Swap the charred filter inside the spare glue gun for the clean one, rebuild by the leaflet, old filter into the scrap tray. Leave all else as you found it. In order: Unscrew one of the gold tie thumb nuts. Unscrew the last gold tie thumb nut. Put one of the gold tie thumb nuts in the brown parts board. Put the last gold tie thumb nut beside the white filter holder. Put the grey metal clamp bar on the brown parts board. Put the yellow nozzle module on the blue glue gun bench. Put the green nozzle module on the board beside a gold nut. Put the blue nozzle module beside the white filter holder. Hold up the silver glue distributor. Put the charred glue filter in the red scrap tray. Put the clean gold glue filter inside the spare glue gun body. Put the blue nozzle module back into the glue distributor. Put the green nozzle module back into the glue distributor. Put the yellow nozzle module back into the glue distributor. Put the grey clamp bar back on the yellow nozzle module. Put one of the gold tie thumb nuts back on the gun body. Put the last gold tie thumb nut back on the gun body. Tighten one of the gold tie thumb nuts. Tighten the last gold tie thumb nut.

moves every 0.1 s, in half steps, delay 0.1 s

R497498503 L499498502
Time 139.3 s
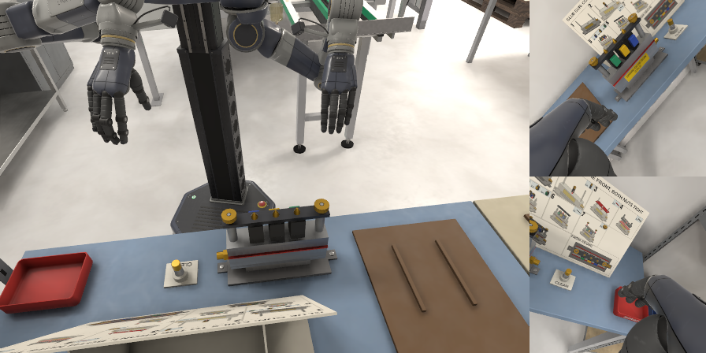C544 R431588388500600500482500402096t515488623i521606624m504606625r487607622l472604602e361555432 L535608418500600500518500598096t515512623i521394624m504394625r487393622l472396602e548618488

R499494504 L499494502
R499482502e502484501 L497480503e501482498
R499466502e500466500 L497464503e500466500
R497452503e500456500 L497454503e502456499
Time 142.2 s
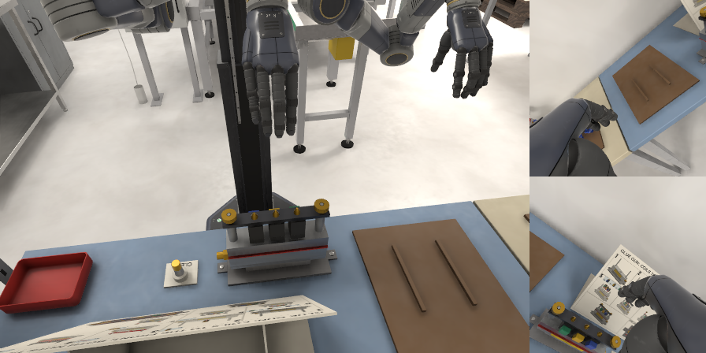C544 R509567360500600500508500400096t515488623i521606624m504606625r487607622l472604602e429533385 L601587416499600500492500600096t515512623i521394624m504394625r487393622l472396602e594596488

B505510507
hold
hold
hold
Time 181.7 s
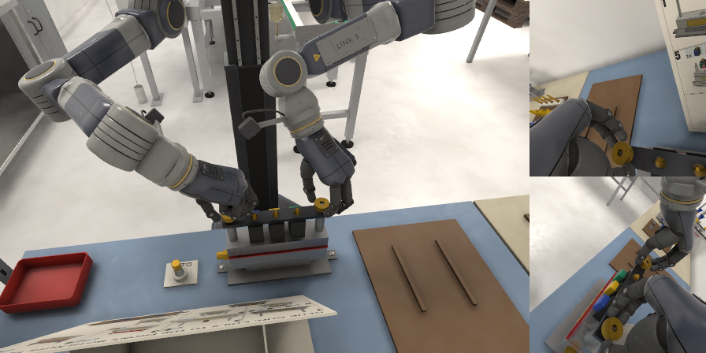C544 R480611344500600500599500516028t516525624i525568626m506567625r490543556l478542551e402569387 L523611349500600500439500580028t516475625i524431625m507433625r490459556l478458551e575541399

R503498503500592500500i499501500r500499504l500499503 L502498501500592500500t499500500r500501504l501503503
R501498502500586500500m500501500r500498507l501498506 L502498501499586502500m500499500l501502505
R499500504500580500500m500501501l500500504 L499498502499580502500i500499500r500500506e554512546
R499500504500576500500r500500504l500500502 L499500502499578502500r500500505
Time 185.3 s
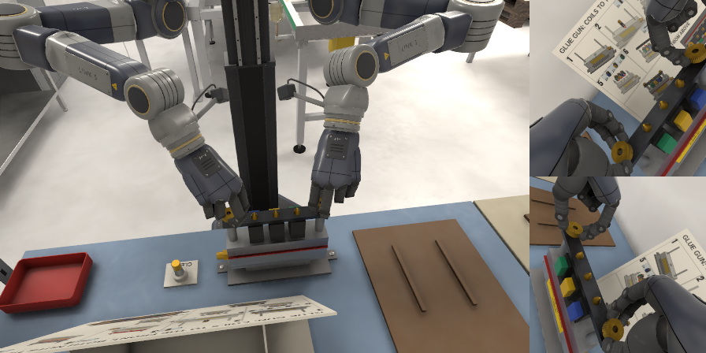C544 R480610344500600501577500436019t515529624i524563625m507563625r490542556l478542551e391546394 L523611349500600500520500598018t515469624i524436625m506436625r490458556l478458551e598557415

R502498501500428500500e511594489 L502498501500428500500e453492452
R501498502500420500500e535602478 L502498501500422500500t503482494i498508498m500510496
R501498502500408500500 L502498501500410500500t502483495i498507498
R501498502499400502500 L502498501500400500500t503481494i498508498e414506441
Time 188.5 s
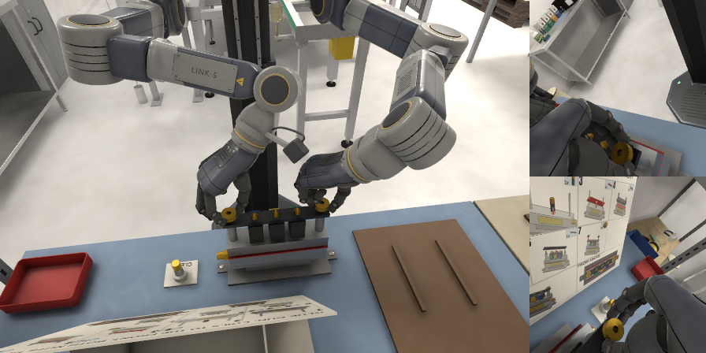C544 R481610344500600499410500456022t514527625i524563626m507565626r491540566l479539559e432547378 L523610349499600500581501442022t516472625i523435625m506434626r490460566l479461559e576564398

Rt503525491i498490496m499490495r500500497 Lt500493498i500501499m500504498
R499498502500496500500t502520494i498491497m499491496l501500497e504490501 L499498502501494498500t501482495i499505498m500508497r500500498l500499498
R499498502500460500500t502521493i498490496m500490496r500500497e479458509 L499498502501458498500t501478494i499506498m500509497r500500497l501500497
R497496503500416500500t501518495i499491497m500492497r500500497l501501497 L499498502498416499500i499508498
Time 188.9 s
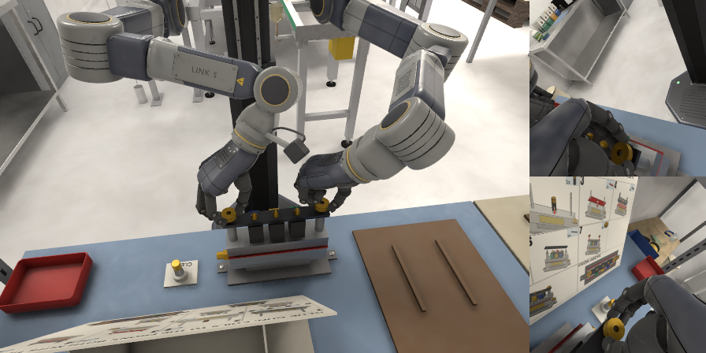C544 R481611344500600500413500451019t515530624i524563625m506565625r491540564l479539557e432546378 L523610349501600501585500447019t516470624i524437625m507435625r490460565l479461558e576564398

R497496503500398500500t502521493i499491497m500491496 L499498504498398499500t501480494m499510496r500500497l501500497
R498498501500394500500t501520494m500491497r500500497l500500498 L499498502500394500500t501480493i498509497m499512495r500500497e574512564
R498498501501400498500t501522493i498490497m500490496l500500498 L498498499499398502500t503477492i498510496m499513494l500500498
R498496501501406498500t502524491i498489496m500489495r500500497l500500498e411500536 L500498500498406501500t503475491i498512496m499514494r500500497l500500498e546480546
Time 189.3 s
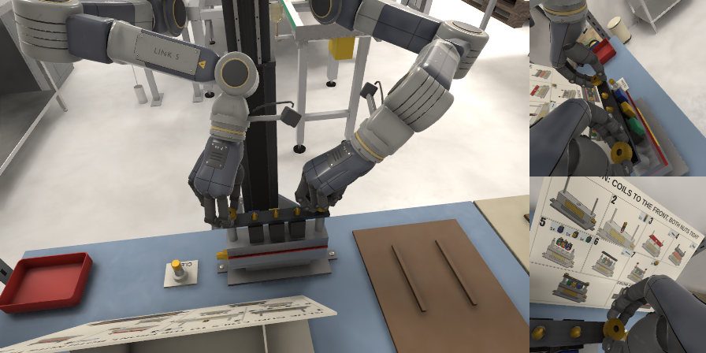C544 R481611344500600500471500404019t515530624i524563625m506565625r491540560l479540554e416540382 L523610349500600501598499520018t515469624i524437625m506435625r490460561l479461555e593568411

R498498501498412499500t502525491i498488496m499488495l500501498 L500498500498414499500l500500498
R498498499498418499500r500501498e435508534 L500498500500418500500r500499497l500499498
R500498500501422498500t501525491l500501499 L500498500500422500500i498511496m500513495e507464504
R498498499501426498500 L502498501500426500500
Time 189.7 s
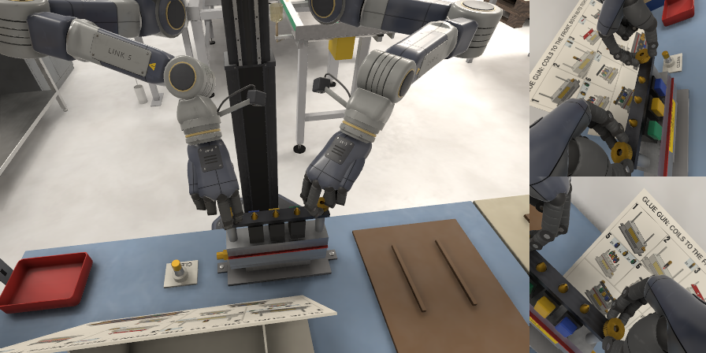C544 R480610344499600500535501406018t515531624i524563625m506565625r491541558l479541552e399540390 L523610349500600500566500575018t516469624i524437625m506435625r490459558l479460553e600561418

R500498500501430498500r499501499l500501499 L502498501500430500500r500499499l500499499
R500496500499434498500 L502498501500432500500
R500496500499432498500 L502498501500430500500
R501496498501430498500t501522493i498489497m500489496r500501499e497576495 L502498501500428500500t501475491r499499499l500499499
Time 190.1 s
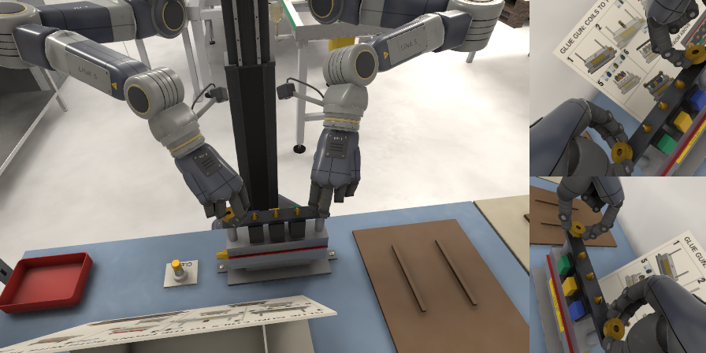C544 R480610344500600500578500437018t515531624i524563625m506565625r490541557l478542551e391546394 L523610349500600500519500598018t516469624i524437625m507435625r490458557l478459551e598556415

R502496499500430500500t501524491i498488496m500489495e516598486 L502498501500428500500
R502496499500422500500t501525491m500488495r500502499e534602480 L504498501500422500500
R502498501501410498500 L504498501501410498500
R502498501500400500500 L504498501501400498500e414504441
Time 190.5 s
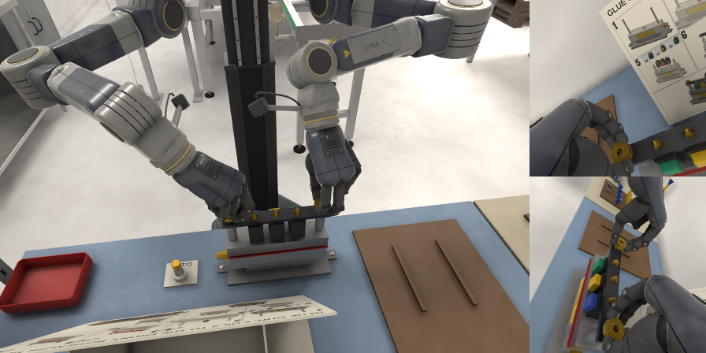C544 R480610344500600500600500490018t515530624i524563625m506564625r490543556l478542551e393565392 L523610349499600500461500592018t516469624i524437625m507435625r490458556l478458551e588555405

R502498501502394501500 L503500503500394500500
R504498501502400501500t500514496i499493498m500493498 L505500505501400498500t501485495i499506498m499507497
R504496501500418500500t500501500i500499500m500499500 L505498505502418499500t500499500i500501500m500501500
R503496503500464500500t500498500i500501500m500501500e547492482 L503498505500466500500t500501500i500498500m500499500e461392491
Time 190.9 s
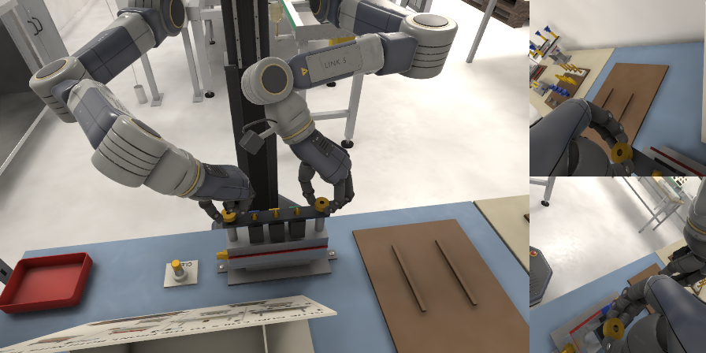C544 R480610344500600500579500561019t516530625i525563625m507565625r490543556l478542551e410567383 L523610348500600500409500540019t516470624i524437625m506435625r490458556l478458551e570559395

R503498503502536501500t499497500i499502500m500502500e468502510 L503498505500538500500t500502500i500497500m500497500e511356513
R501500504500588500500t499497499i499503499m500504499 L505498505500586500500t500503500i500496500m500497500
R498498506499606502500t499496500i499504500m500505500r500499502l500499501e406514547 L502500507502606501500t499502499i500497500
R501496502500606500500t500497500i500504500r500498504l500498504 L501498502500606500500t499502499i500499500
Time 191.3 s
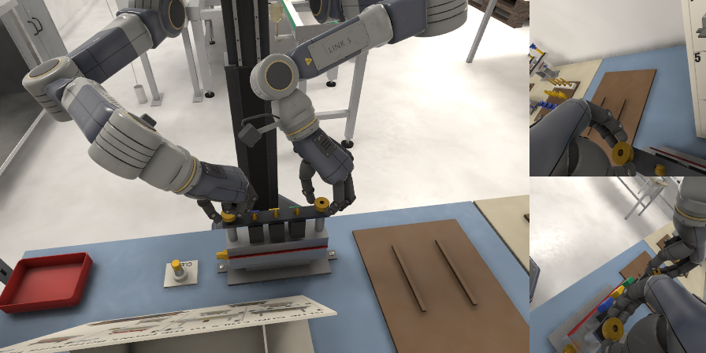C544 R480610344500600500595500532026t515526624i524567625m507568625r490543556l478542551e406567385 L523610349500600500426500568026t517474625i524433625m506432625r490458556l478458551e571541397

R504498501501598498500i500502500m499500500r500496505l500499503e440486536 L501498502499600502500i500499500m500499500r500502502l500501501
R503500503501590498500r500498506l501499505 L499498502499594502500t499501500r500501504l501502505
R501500504501584498500m500499500r500500504 L499498502499588502500l500501504e565510551
R501498504501580498500r500501503l500500503 L499498504499582502500r500501506l500501503
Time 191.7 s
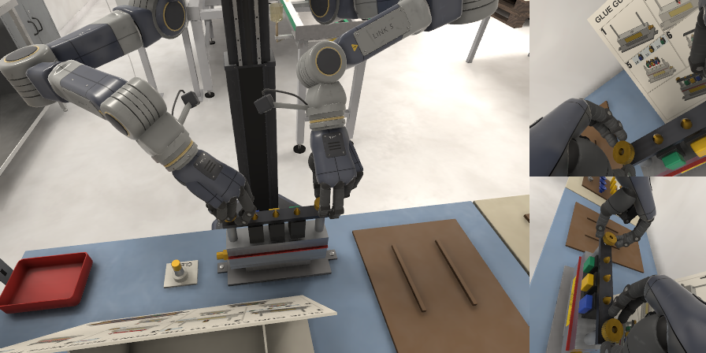C544 R480610344500600500592500461030t515524625i524569625m506569625r490540562l478540556e391564393 L523610349500600501490499600029t516476624i524432625m506431625r490459559l478460554e588540408

R499498502500576500500r500500502l500500502e501468496 L499498504498578501500i500499500l501502503
R501498502500572500500r500500502l500500502 L499498502498574501500r500501505l501502503e531522529
R501498502500570500500r500500502e524484480 L500496500498572501500r500500502
R500498500500570500500 L500494500498572501500r500500502l500500502
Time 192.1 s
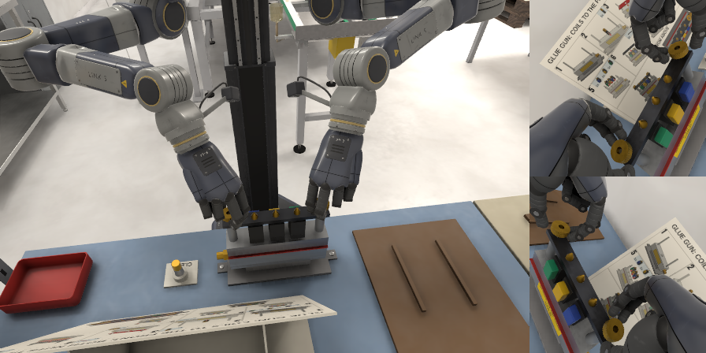C544 R480610344500600500556500417030t515524625i524569625m507569625r490540565l478540558e390556394 L523610349501600501546499589030t515476624i524431625m506431625r490460565l479462557e598543416

R499502502500572500500 L498498501499570502500
R499500502500572500500l501499501e555490465 L498498501499570502500e498596491
R501498502500574500500 L499498502499576502500l501499501e482614483
R499498502500586500500 L501500502500588500500
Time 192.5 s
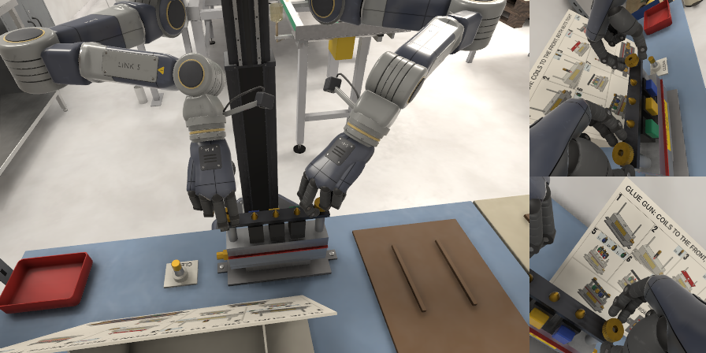C544 R480610344501600500505500400030t515524625i524569625m507569625r490541566l479539559e399555388 L523610349500600500585500552030t515476624i524431625m506431625r490460566l478462559e600557417

R499500502500598500500e598502460 L499502502501598498500
R499500502501604502500e607500465 L498500501498604499500
R499500504501604502500t500505500i500496500m500496500e604476475 L498498501498604499500t500496500i500503500m500505500
R500500506502590501500t500506500m500495500e587458486 L499496502500588500500t500495500i500504500
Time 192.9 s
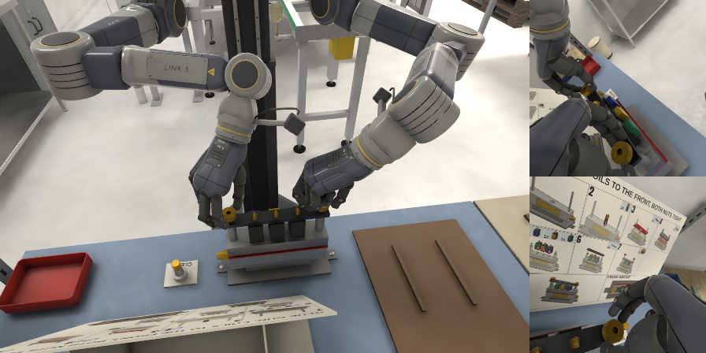C544 R481610344500600500436500423030t515524625i524569625m507569625r490540566l479539560e418554380 L523610349500600500598500480030t515476624i524431625m506431625r490460566l479461560e589567407

R499496504500568500500i500496500m500495500e566456495 L499496504500568500500m500506500
R499496504500538500500t500505500i500496500m500495500 L499498504499538498500t500496500i500504500m500503500
Rt500500499i500496500m499500500 L499498504499512498500t499501500m500500499
Ri500498500m500500499 Li500501500m500500499
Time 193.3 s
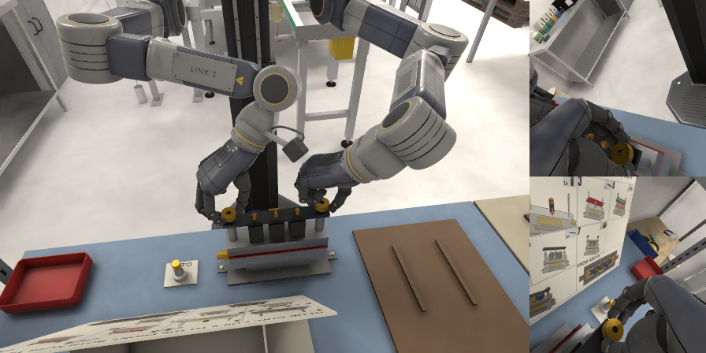C544 R480610344500600499410500456022t515528625i524565625m507566626r490540566l479539560e432547378 L523610349499600500582501442022t516473625i524435625m506435626r490460566l479461560e576564398

Rt501511497i499497499m499494498r500500499l500500499 Lt500490497i499503499m500506498r500500499l500500499
Rt502520494i498493497m500489496r500500497l500500497 Lt502479494i499507498m499511497r500500497l500500497
Rt501520494i498492497 Lt502476492i499509497m499512496
R499498502500476500500r500500497l501500497e490470506 L499500502500476500500i499509497r500500497l501500497
R499498502500432500500t501518495i499492498r500500497l501501497e457450513 L499500502501432498500t503477492i498510497m500512495r500500497l501499498
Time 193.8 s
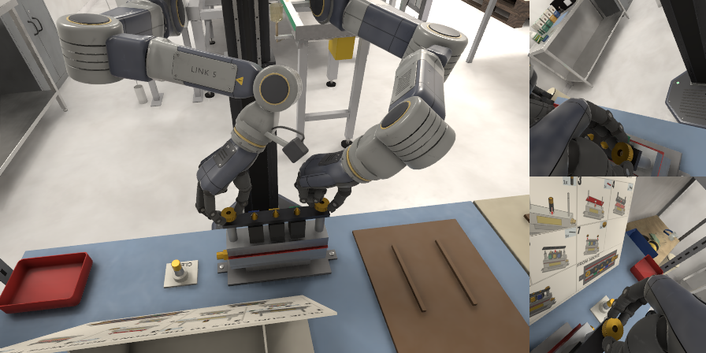C544 R481610344500600500410500456019t515530624i524564625m506565625r490540564l479539557e432547378 L523610349500600500582500442020t515471624i524436625m506436625r490460564l479461557e576564398

R499498502500404500500t501519494i499491498m499489496 L499498504499402498500t503476492i498511497m500513495l501499498
R499500502500394500500t502521493i499491497r500500497l500500498 L499498504498394499500r500500497l500500498
R499500502500398500500t502523492i498489497m499487495r500500497l500500498 L499500502499396502500l500500498
R499498502501404498500t502525491i498489496l500500498e410498533 L499500502499404502500i498511496r500499497l500500498e553486550
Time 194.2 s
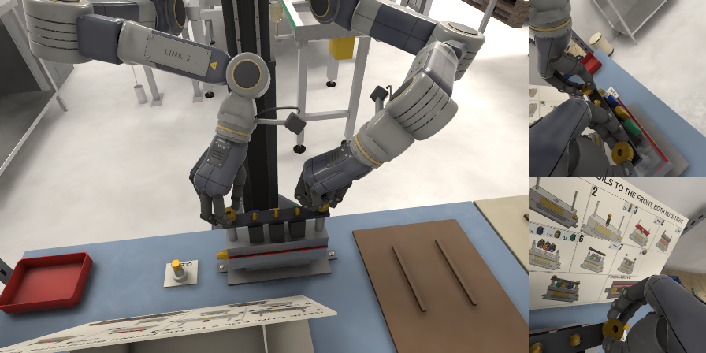C544 R481610344500600500455500411019t515530624i524563625m506565625r490540561l479540555e418539382 L523610349501600500600499503019t515470624i524436625m506437625r490460561l479460555e591568409

R499500502501410498500r500501497l500501498 L499498502500410500500
R499500502499418498500e430508535 L499498502500416500500r500499498l500499498
R499500502501422498500 L499500502498422499500e512462509
R499500502500424500500 L501500502498426499500
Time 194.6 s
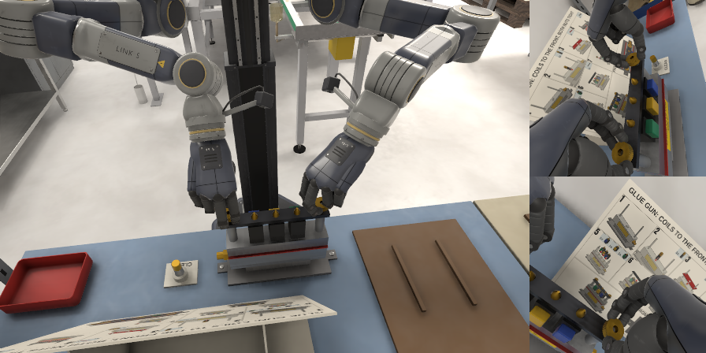C544 R480610344500600500522500402018t516530624i524563625m505564625r490541557l479540552e400540389 L523610349500600501575499566019t515470624i523436625m506437626r490459558l479460552e600562418

R499500502500428500500t501525491r499501499l500501499 L501500502500428500500r500499499l500499499
R500500500500432500500 L499500502500430500500
R502500501499432498500e482542505 L499498502500432500500
R499500502498430499500 L499500502500430500500r499499499
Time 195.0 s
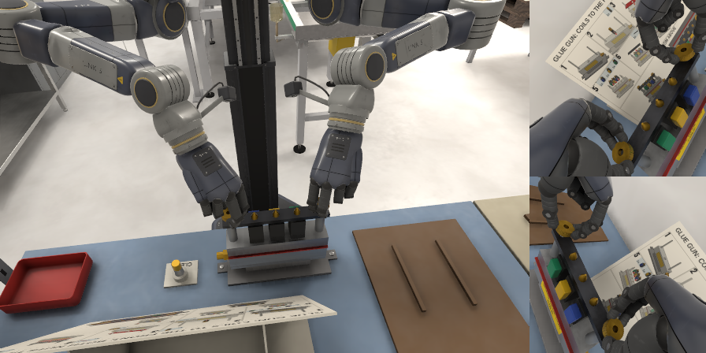C544 R480610344500600501570501429018t515530624i524563625m505564625r490542556l478541551e391545394 L523610349500600500530500596019t516470624i523436625m506437625r490459557l478458551e599556416

R500500500500430500500e505556491 L499500502500428500500
R502500501500426500500 L499500502500426500500
R502500501500416500500e539552471 L501500502500418500500
R501500502500406500500 L501500502502408501500
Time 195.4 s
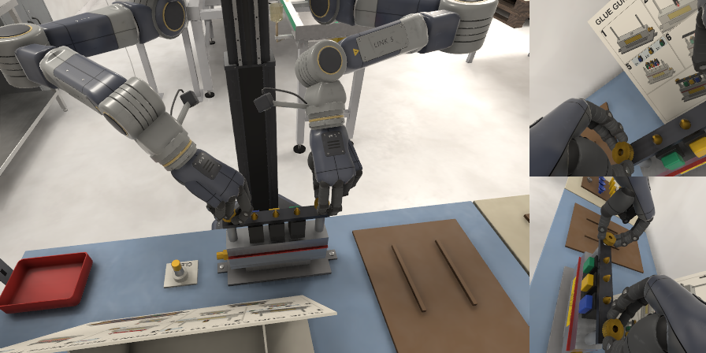C544 R480610344500600500597500475018t515530624i524563625m505564625r490542556l478541551e391556393 L523610349500600500476500597019t516470624i523436625m506437626r490458556l478458551e589554406

R501500502499398502500e582522452 L502500501502400501500e413510445
R503500503499396502500 L501500502500396500500e407478454
R503500503500408500500 L501500504501410498500e420452468
R503498503500428500500 L501498504501430498500e435454480
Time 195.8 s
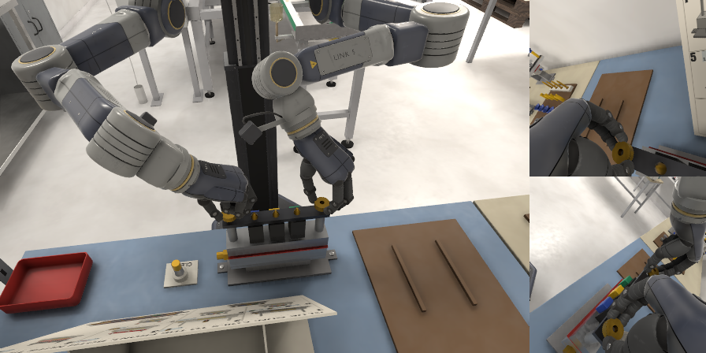C544 R480610344500600500588500547018t515531624i524563625m505564625r490542556l478541551e407562384 L523610349500600500416500555019t516471624i523436625m506437625r490458556l478458551e572553396

R503490505499458502500t500524491m501488495r500501500 L501490502500458500500e461464491
R503480505499484504500 L501480502e485470500
R503472505 L501474502e495474503
R501474504 L501474504e497476503
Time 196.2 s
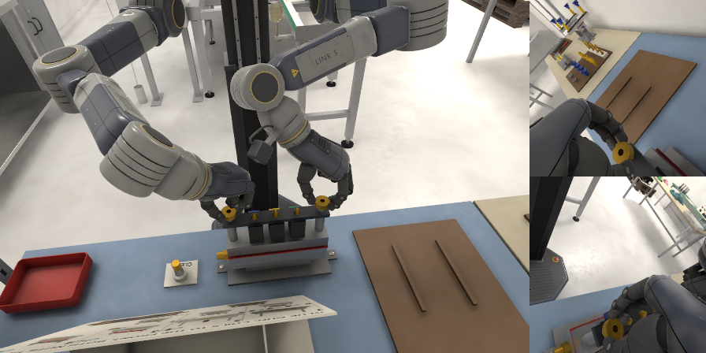C544 R480608344501600500567499574018t514531624i524563625m506565626r490542556l478541551e417560380 L523608349500600500403500523019t516470624i523436625m506437625r490458556l478458551e563544393

R499484504 L501484502t500476491r500499500e496486501
Le499494502
hold
L499498502
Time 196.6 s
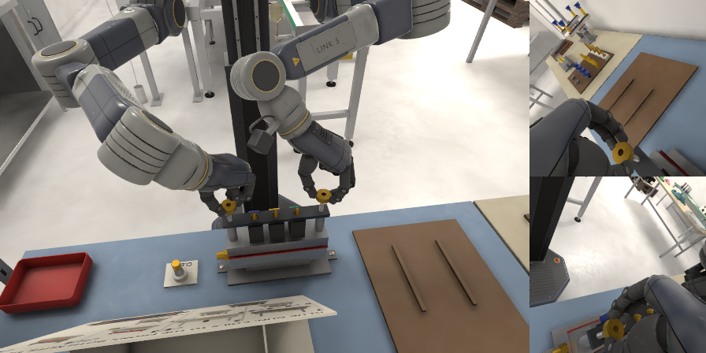C544 R480605344500600500567500574018t513531624i524563625m506565626r490543556l478541551e417558380 L523605349500600500403500524019t516470624i523436625m506437626r490457556l478458551e562540394

Rt504524491m499486494
R501498504
R501498504 L501498504
R503498505 L501498504
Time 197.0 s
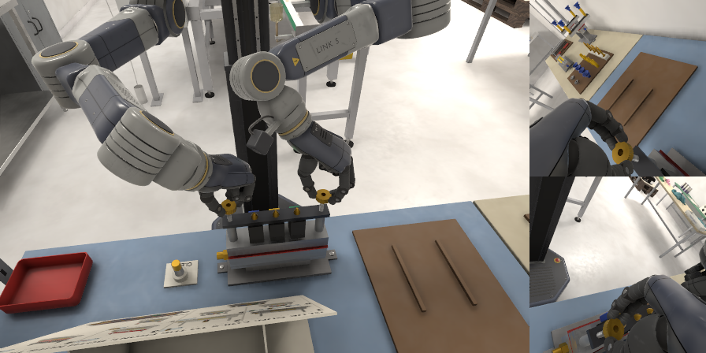C544 R480605344500600500567500574018t513531624i524563625m506565626r490543556l478541551e417558380 L523605349500600500403500524019t515470624i523436625m506437626r490457556l478458551e562540394

hold
hold
hold
R494488507500506500500 L507488504500506500500
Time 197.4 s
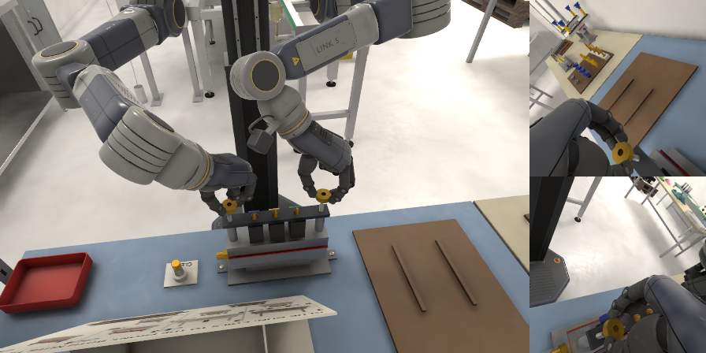C544 R481605344500600500567500574018t514531624i524563625m506565626r490543556l478541551e417558380 L523605349500600500403500524019t515470624i523436625m506437626r490457556l478458551e562540394

R487480509500514500500 L514478508500512500500e518476511
R482484512500522500500 L520482512500522500500e529474516
R477494515500532500500 L525494513500532500500e542480522
R475498516500536500500 L530500512499536502500e551486526
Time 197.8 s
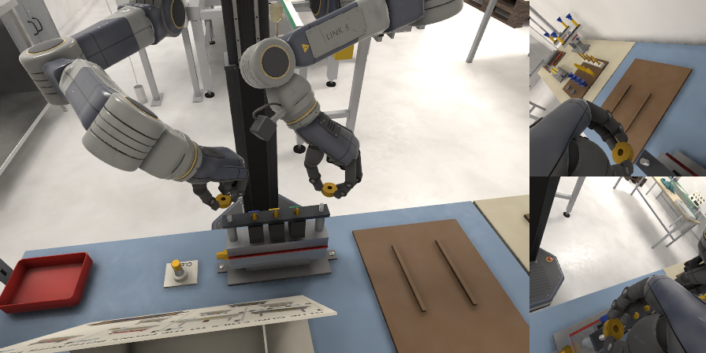C544 R478602346500600500576500565018t514531624i524563625m506565626r490543556l478541551e412557382 L526602350500600500407500536019t515470624i523436625m506437626r490457556l478458551e567536396

R475500516500536500500 L532504511500536500500e554488529
R473502515501536498500 L532512511500536500500
R473508515501536498500t504524492i497488496m500486494 L532522513500536500500
R473516515500536500500e449508536 L529532514500536500500
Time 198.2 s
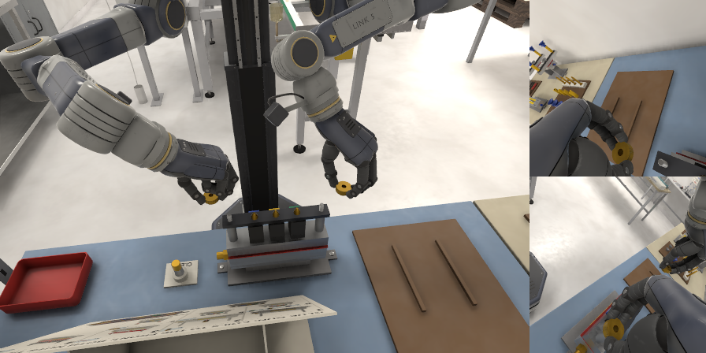C544 R472603349500600500591500541018t514531624i524563625m506565626r490543556l478541551e398559388 L533604352500600500420500561019t515470624i523436625m506437626r490457556l478458551e578534403

R473524515500536500500e450506538 L529542514500534500500
R473540515500536500500e454514539 L532548513499534502500
R475554516500536500500 L532550513499536502500
R475560516500536500500 L532552513500536500500e544518535
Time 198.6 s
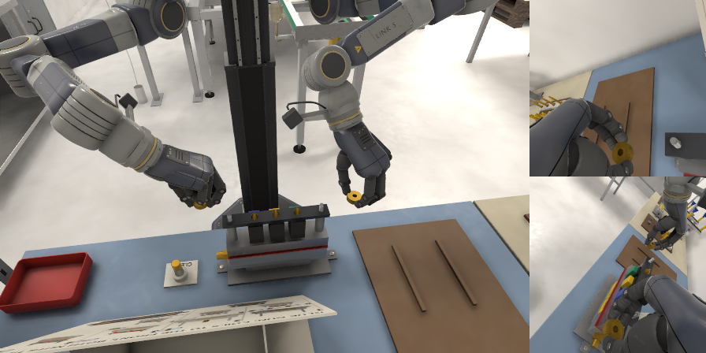C544 R466610351500600501599500514018t515530624i523563625m506565625r490543556l478541551e387561397 L540614355500600500440499580019t515470624i523436625m506437626r490457556l478458551e589537410

R473562515500536500500 L532552513500536500500e540518536
R473562515498536499500 L529550514500536500500e541520538
R473562513498536499500 L530550512498536499500e537522537
R478556513500536500500 L528546512498534501500e530518535
